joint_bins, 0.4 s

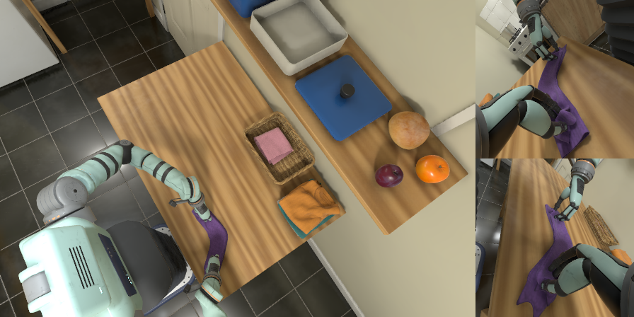R joints 36 67 -66 138 48 -66 60, 312 -156 21, -6 -6 -100, 72 69 -8, 18, tips 14 24 105, 17 55 105, 4 53 105. L joints 41 35 -50 111 81 -81 8, 381 35 20, -1 8 -100, -17 98 8, 16, tips 12 -24 105, 18 -53 105, 3 -54 105. Torso joints 255. Base. Camera 345 -118 1221, 23 22 -95, 84 -54 8

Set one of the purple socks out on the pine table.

116 134 132 131 109 144 126 83 128 125 128 128 131 128 128 131 128 119 133 134 132 126 140 115 88 128 132 128 128 123 128 128 124 128 128 128 128 128
